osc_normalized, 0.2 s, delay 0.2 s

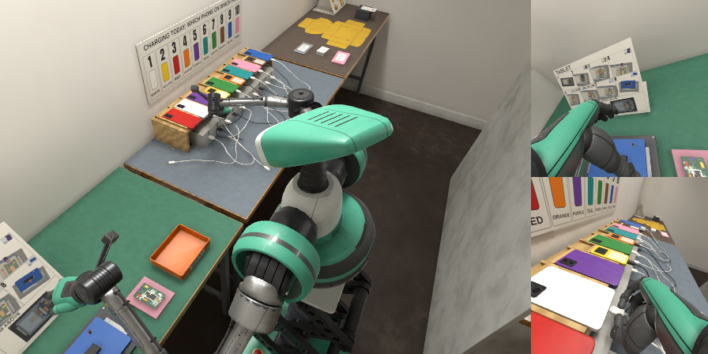R 649 -444 114, 40 -4 -92, -2 -100 3, 2, tips 17 35 106, 19 58 108, 7 45 62, -10 43 56, -22 42 51. L 434 428 203, 7 -16 -98, -91 -42 0, 96, tips 15 12 123, 21 -106 124, 4 -106 125, -13 -107 122, -28 -104 102. Base. Camera -68 575 1014, 27 -64 -72, -89 -45 6

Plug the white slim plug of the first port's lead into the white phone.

[0.012, -0.001, -0.004, -0.001, -0.088, -0.003, 1.00, 0.000, 0.000, 0.000, 0.000, 0.000, 0.000, 0.000, 0.000, 0.000, 0.000, 0.000, 0.000, 0.000, 0.000, 0.000, 0.000, 0.000, 0.000, 0.000, 0.000, 0.000, -1.00, 0.000, 0.000, 0.000, 0.000, 0.000, 0.000, 0.000, 0.000, 0.000, 0.000, 0.000, 0.000, 0.000, 0.000, 0.000, 0.000, 0.000, 0.000]
